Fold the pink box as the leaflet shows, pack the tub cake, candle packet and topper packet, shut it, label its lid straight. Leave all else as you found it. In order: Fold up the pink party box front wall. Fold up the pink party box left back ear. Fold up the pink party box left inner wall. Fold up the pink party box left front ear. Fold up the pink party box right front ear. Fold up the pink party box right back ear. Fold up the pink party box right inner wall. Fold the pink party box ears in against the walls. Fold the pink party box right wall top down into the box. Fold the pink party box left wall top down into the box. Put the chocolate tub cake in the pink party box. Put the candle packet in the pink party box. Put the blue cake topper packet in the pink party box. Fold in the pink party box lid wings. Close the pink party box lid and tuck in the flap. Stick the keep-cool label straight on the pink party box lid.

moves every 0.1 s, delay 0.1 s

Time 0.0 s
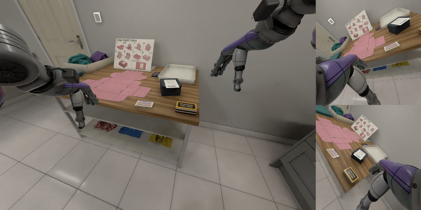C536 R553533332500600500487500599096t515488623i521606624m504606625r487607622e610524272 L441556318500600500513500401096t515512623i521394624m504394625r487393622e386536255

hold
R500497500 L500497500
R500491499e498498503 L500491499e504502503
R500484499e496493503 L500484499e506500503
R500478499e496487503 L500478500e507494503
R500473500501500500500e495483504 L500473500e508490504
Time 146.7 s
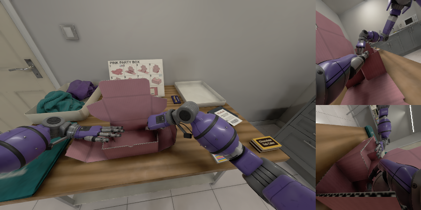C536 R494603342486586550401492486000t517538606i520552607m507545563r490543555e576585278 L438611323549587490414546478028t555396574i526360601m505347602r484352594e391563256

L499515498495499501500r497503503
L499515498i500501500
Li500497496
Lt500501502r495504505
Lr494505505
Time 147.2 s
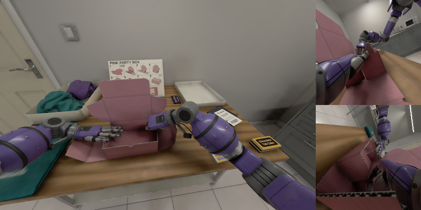C536 R494603342486586550401492486000t517538606i520552607m507545563r490543555e576586278 L438612323551586490415548478028t556396574i526360602m505347602r486351592e392564256

Lr494505505
Lt500501502i500501500r493506505
Lt501502502i501497496r493506506
L499514499r493506505
Lt502503503r494504502e502498503
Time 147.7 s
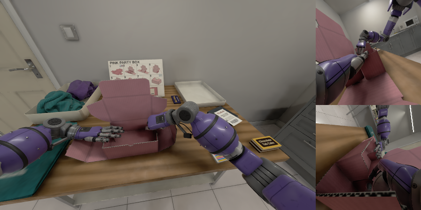C536 R494603342486586550401492486000t517538606i520552607m507545563r490543555e576585278 L438612323551586489415547477026t554395573i526360602m505347602r483354595e392564256

Lt502503504i500497496r494504503
Lt501503505r495503502
Rt505512494i503487490 Li500501500r496505506
Rt502505498i501494496 Lt503504505i500497496r497505507
Rt500499500i500501500
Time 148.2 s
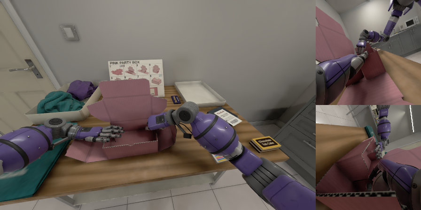C536 R494603342486586550401492486000t517538606i519552607m507545563r490543555e576586278 L438613323550586488415547477026t553395573i526361602m505347602r481355595e393564257

Lt504504504r498505507
Rt500498500i500502500
Rt500497500i500503500 Lr498506507
Rt500495500i499505500r500500501 Lt504504503i500501500r498506508
Rt500490501i499512501m500498504r500498505 Li501498497r497505506
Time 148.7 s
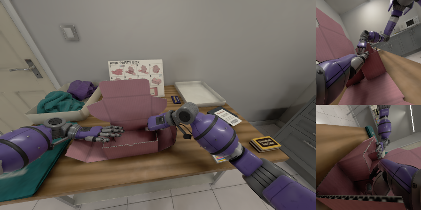C536 R494604342486586549401492486000t517535606i519555607m507545562r490543555e576586278 L438612323551586489415547477028t555396575i526359600m505347602r482354596e392564257

Rt500487502i498516501m500497508r500497506 Lt504503503i501497496r497506507
Rm500500509r500498506 Lt503502502r497508509
Rt500496500i499507500m500500510r500500505
Rt500499499m499501509r500500504 Lt502503503
Rm499501509 Li500497496r498508509
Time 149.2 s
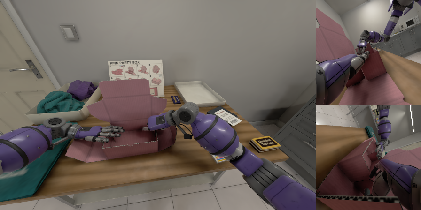C536 R494604342486586550401492485021t517522607i517572608m507542568r490540564e576586278 L438612323551585489415548477029t557397575i527360601m505347602r482354596e392564257

Rm499501510 Lt502502502
Rm500502511r500500501 Lr498508509
Rm500503512 L499515498
R498506503 Lr498508509
R498496503m499505511
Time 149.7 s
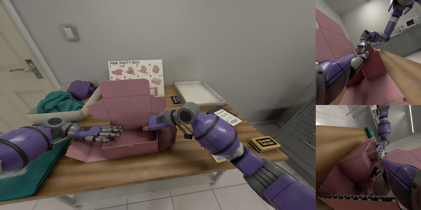C536 R495603342485585550401492485020t517521606i517572608m506541572r490540566e576586278 L438612324551585490415548477029t557397575i526360601m505347602r482354596e392564257

R498482504m499506511 Lt501501501
R498471504m500504508 L499516497r498508509
R499468502499500500500m500499495
R503470500494500500500m500498491
R506475498487499501500m500498493
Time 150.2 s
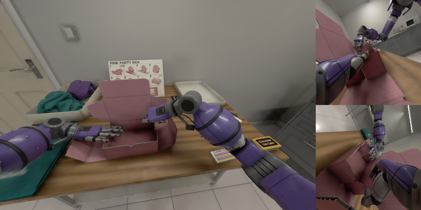C536 R495591342486586548401492486022t517521606i517573608m506545580r490540566e576581282 L438612323551585490415548477029t557397575i526359601m505347602r483353595e392564257

R509477498482499501500m500499497 Lt500501501r497509510
R510478498481499501500
R511479497481499501500 Lt499501502i500501500r496510510
R511479497481499501500m500500499 Li500497496r496510510
R512482499482500502500 Lt499501502r497511510
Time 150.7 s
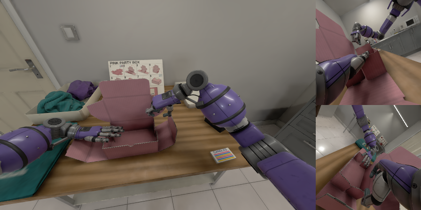C536 R501577338483598514402484488022t517521606i517573608m506544575r490540566e574571291 L438612323551585490415548477028t556396574i526361603m505347602r482356598e392564257

R515485502484501503500 Lt499501502r497510509
R524494509490504508500 Lr497508508
R534503516496507513500 Lt501501502
R539509519498509516500 Li500501500
R539510520499509516500 Lt500501502i501497496r497507508
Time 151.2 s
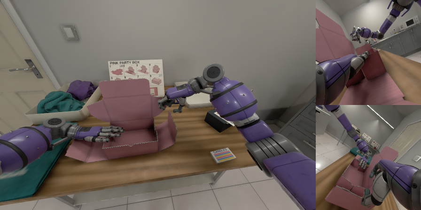C536 R513574341468595500405468498022t517521606i517573608m506544574r490540566e578570289 L438612323551585490415548477028t555396574i526359601m505347602r482357599e392564257

R524507513500506510500 Lr497507508
R508503506500503504500 Lt500502502r497508508
hold
Li500501500
Lt500501503i500497496r497508509
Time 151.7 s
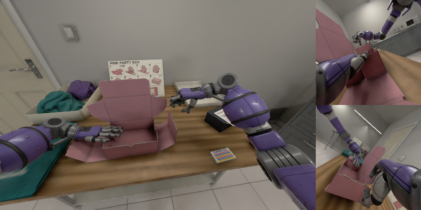C536 R521576345456590503411456506022t517521606i517573608m506544574r490540566e583575283 L438612323551585490415548477028t554396574i527359600m505347602r482357599e392564257

Lr497508509
R498501501 Lr497508508
R497501501 Lt500502502r497508508
Lt502502501r497508508
Lt502502501i500501500
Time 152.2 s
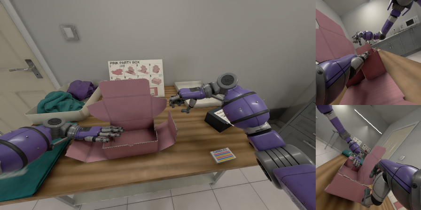C536 R521576345456590503410456505022t517521606i517573608m506544574r490540566e583575284 L438612323551585490415548477028t554396575i526359600m505347602r482356598e392564257

Lt500501502i500498497
Lt501501502r497507508
Ri499500501
Rt500496506i499506508m500500508r500499503 Lt501502501r497508508
Rt501486515i500518516m499509529r500497519 Lr497508509
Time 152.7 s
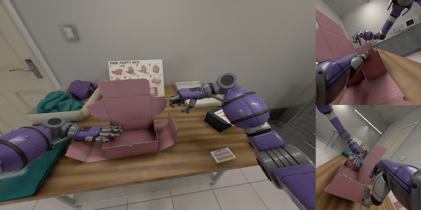C536 R521576345456590503410456506022t517521607i516573609m506544574r490540566e583575284 L438612323551585490415548477028t556396575i526360601m505347602r482354596e392564257

Rt501475516i502527514m498536546r498519545 Lr497508509
Rt499473509i504521507m498559539r496553550 Lt505502501
Rm499551518r498566531 Lt507503501r497508509
Rt498493500i503505499m500525502r500540510 Lt504502501
Rt499497499m500509499r501517498 Lt499501502r498509510
